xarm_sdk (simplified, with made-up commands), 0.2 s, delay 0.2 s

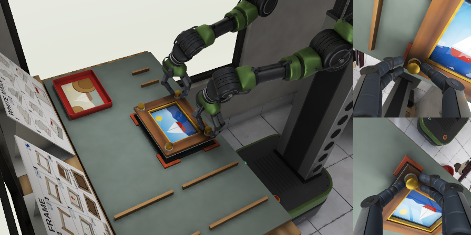R 621 -149 960, -11 11 -99, -67 73 16, 28, tips 0 -23 145, 12 22 147, -12 22 146. L 620 70 960, -5 14 -99, 32 -93 -15, 31, tips 0 24 145, 12 -24 147, -12 -23 147. Base. Camera 1182 752 1886, -37 -60 -71, -87 49 5
right.set_servo_cartesian([621.1, -148.7, 960.2, 171.0, -0.2, -137.6])
right.set_gripper_position(187)
right.move_thumb(0.0, -22.6, 145.0)
right.move_index(11.5, 22.4, 146.5)
right.move_middle(-11.5, 22.0, 146.4)
left.set_servo_cartesian([620.2, 70.0, 959.6, -171.3, 0.0, 19.1])
left.set_gripper_position(209)
left.move_thumb(0.0, 24.4, 145.3)
left.move_index(11.5, -23.8, 146.7)
left.move_middle(-11.5, -23.4, 146.9)
base.move(0.0, 0.0, 0.0)

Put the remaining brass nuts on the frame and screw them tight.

right.set_servo_cartesian([623.3, -149.8, 960.8, 172.1, -0.1, -95.0])
right.set_gripper_position(203)
right.move_thumb(0.0, -24.6, 145.0)
right.move_index(11.5, 23.2, 146.5)
right.move_middle(-11.5, 22.8, 146.3)
left.set_servo_cartesian([621.9, 67.7, 960.4, -172.2, 0.0, 61.6])
left.move_thumb(0.0, 25.0, 145.2)
left.move_index(11.5, -23.9, 146.6)
left.move_middle(-11.5, -24.0, 146.9)
base.move(0.2, 0.1, 0.0)
